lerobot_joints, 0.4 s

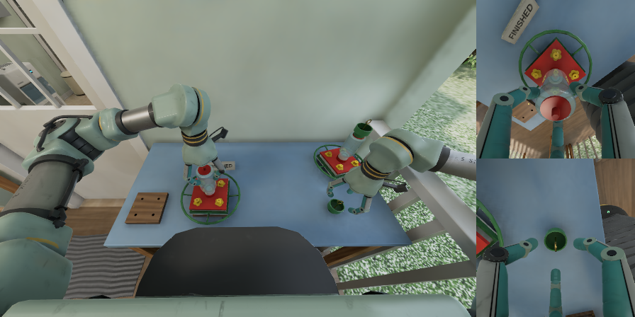R joints 91 75 -104 126 -126 95 74, 361 -367 94, 0 0 -100, -63 78 0, 65, tips 0 -40 147, 35 20 147, -35 20 147. L joints 81 29 -73 120 139 -133 -146, 402 98 180, -1 0 -100, -26 -97 0, 49, tips 0 33 146, 22 -24 145, -30 -12 145. Torso joints 367. Base. Camera 103 -2 598, 66 -1 -75, -1 -100 0
{"right_j1.pos": 90.9, "right_j2.pos": 74.8, "right_j3.pos": -103.5, "right_j4.pos": 125.6, "right_j5.pos": -126.0, "right_j6.pos": 95.1, "right_j7.pos": 74.0, "right_grip.pos": 46, "right_thumb_x.pos": 0.0, "right_thumb_y.pos": -40.3, "right_thumb_z.pos": 146.8, "right_index_x.pos": 34.9, "right_index_y.pos": 20.4, "right_index_z.pos": 146.6, "right_middle_x.pos": -35.1, "right_middle_y.pos": 20.4, "right_middle_z.pos": 146.7, "left_j1.pos": 80.8, "left_j2.pos": 28.8, "left_j3.pos": -72.7, "left_j4.pos": 120.3, "left_j5.pos": 138.6, "left_j6.pos": -133.0, "left_j7.pos": -145.8, "left_grip.pos": 35, "left_thumb_x.pos": 0.0, "left_thumb_y.pos": 33.1, "left_thumb_z.pos": 146.3, "left_index_x.pos": 22.1, "left_index_y.pos": -24.5, "left_index_z.pos": 145.4, "left_middle_x.pos": -29.6, "left_middle_y.pos": -11.7, "left_middle_z.pos": 145.3, "t1.pos": 366.5, "forward.pos": 0.0, "left.pos": 0.0, "turn_left.pos": 0.0}

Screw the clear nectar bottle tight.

{"right_j1.pos": 90.9, "right_j2.pos": 74.8, "right_j3.pos": -103.5, "right_j4.pos": 125.5, "right_j5.pos": -125.9, "right_j6.pos": 95.1, "right_j7.pos": 73.9, "right_grip.pos": 46, "right_thumb_x.pos": 0.0, "right_thumb_y.pos": -40.7, "right_thumb_z.pos": 146.9, "right_index_x.pos": 35.2, "right_index_y.pos": 20.1, "right_index_z.pos": 146.6, "right_middle_x.pos": -35.4, "right_middle_y.pos": 20.6, "right_middle_z.pos": 146.7, "left_j1.pos": 80.6, "left_j2.pos": 28.5, "left_j3.pos": -72.5, "left_j4.pos": 120.4, "left_j5.pos": 138.5, "left_j6.pos": -133.5, "left_j7.pos": -146.8, "left_grip.pos": 26, "left_thumb_x.pos": 0.0, "left_thumb_y.pos": 34.4, "left_thumb_z.pos": 146.3, "left_index_x.pos": 23.4, "left_index_y.pos": -24.9, "left_index_z.pos": 145.5, "left_middle_x.pos": -30.5, "left_middle_y.pos": -13.1, "left_middle_z.pos": 145.7, "t1.pos": 366.5, "forward.pos": 0.2, "left.pos": 0.0, "turn_left.pos": 0.0}
